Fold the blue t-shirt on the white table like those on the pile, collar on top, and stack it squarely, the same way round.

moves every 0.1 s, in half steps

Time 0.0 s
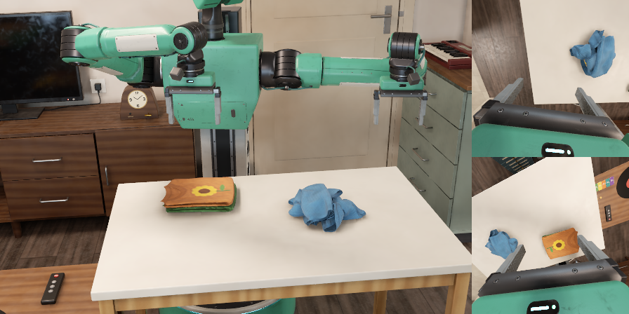C523 R472620593499600500401499513110e392576640 L613635623499600501401499513110e641619702

R498498502 L498498502
R504504524504500499500
R515514556508500499500
R521520580512500498500
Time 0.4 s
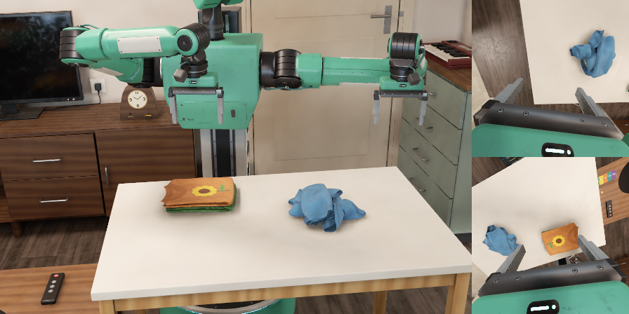C523 R474622601499600504401499513110e391576640 L613635623499600501401499513110e641619702

R524520583514500498500
R524518583514500498500e498506498
R524520583514500498500e500504498
R522520584514500498500
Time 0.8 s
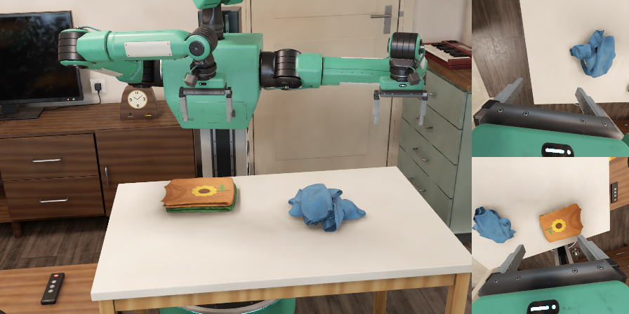C523 R479627618501599514401499513110e390578639 L613635623499600501401499513110e641619702

R523520581514500496500
R523518581514500496500
R523520581514500498500
R524520583514500498500e513508494
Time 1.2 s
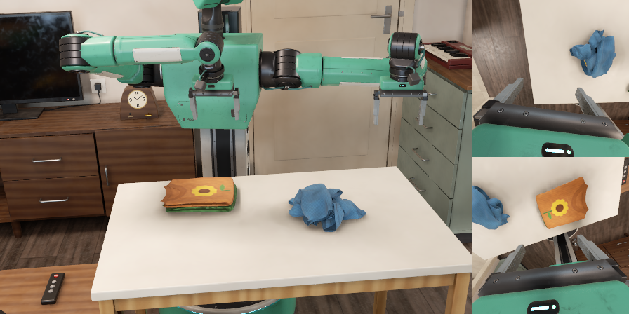C523 R484631634502597522401500512110e391581638 L613635623499600501401499513110e641619702

R523518581514500498500e513506494
R516512560510500498500
R507506529
hold
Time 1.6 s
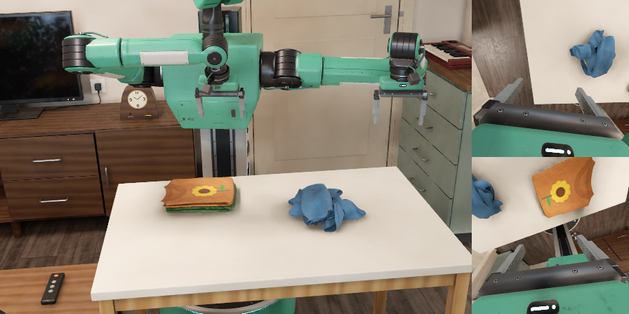C523 R488634646503596529401500513110e393581637 L613635623499600501401499513110e641619702

hold
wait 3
R496498503
hold
R497498505
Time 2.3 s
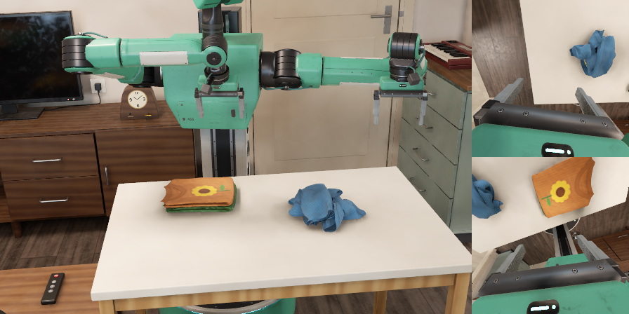C523 R487634646503596529401500513110e392581637 L613635623499600501401499513110e641619702

hold
hold
R498498502 L492500503
L465512508506500499500
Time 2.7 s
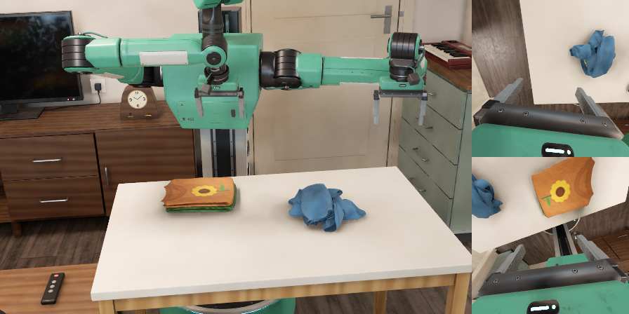C523 R487634646503596529401500513110e392581637 L613635623499600501401499513110e641619702

L434524515510500498500
L418532517512500498500
L418532517514500498500
L417532515514500498500
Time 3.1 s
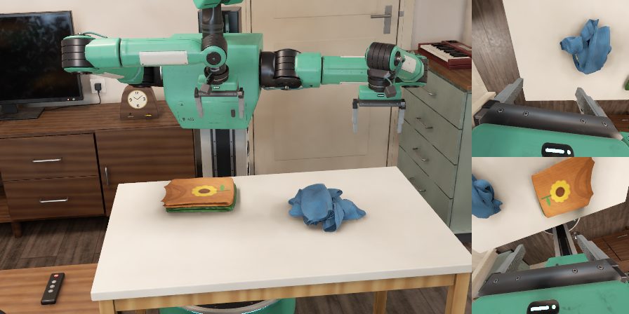C523 R487634646503596529401500513110e392581637 L597642626501600509401500512110e640616697

L417532515514500498500
L418532517514500498500e487458456
L420530517514500498500e484448450
L420530517512500500500e480444449
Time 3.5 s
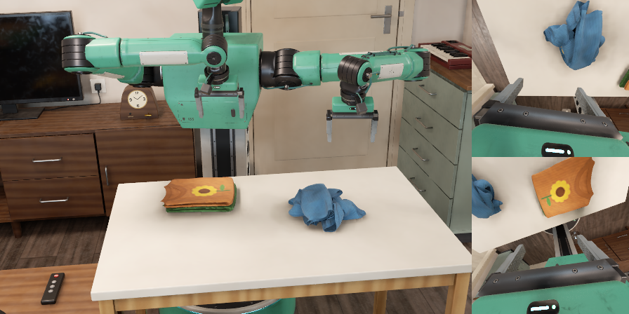C523 R487634646503596529401500513110e392581637 L581649628503598519401501513110e638607687

L424530516512500500500
L451516510
L483504505
hold
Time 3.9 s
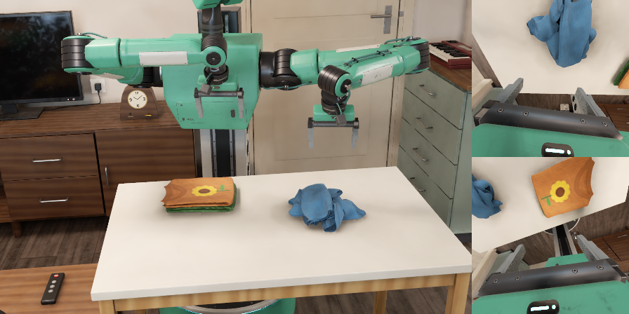C523 R487634646503596529401500513110e393581637 L568654630504597525401500513110e634599679

L500496502500500500500
hold
hold
L498498502
